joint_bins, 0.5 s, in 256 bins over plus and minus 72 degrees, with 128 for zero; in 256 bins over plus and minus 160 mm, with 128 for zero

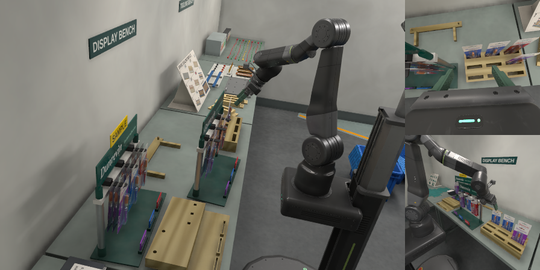R joints 44 20 93 33 46 -62, 436 -319 267, 56 0 -83, -1 -100 0, 91. Torso joints 524. Base. Camera 333 1250 880, 14 -87 -47, -97 -21 10

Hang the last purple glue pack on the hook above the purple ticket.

145 150 100 132 141 113 211 128 128 128 128
